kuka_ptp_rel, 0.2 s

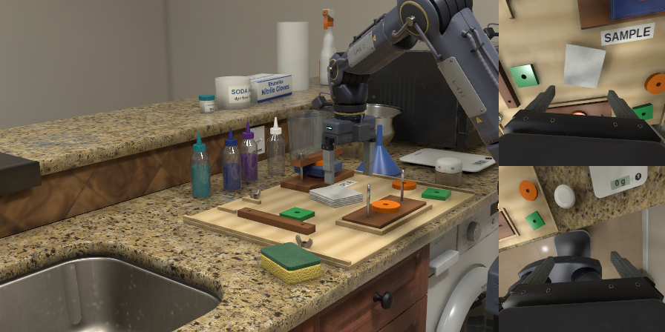R joints -29 0 3 106 -17 86 35, 315 -139 1125, 0 0 -100, 0 -100 0, 110. L joints 3 25 11 93 -27 67 17, 477 216 991, 0 -1 -100, -4 -100 1, 101. Torso joints 503. Base. Camera -446 1192 1347, 77 -59 -24, -61 -79 -2

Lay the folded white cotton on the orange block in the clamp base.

R: PTP_REL {A1 -0.04, A2 -0.08, A3 0.04, A4 0.03, A5 0.00, A6 0.05, A7 0.06}
L: PTP_REL {A1 0.11, A2 4.41, A3 0.05, A4 -4.94, A5 -1.00, A6 0.57, A7 -3.16}
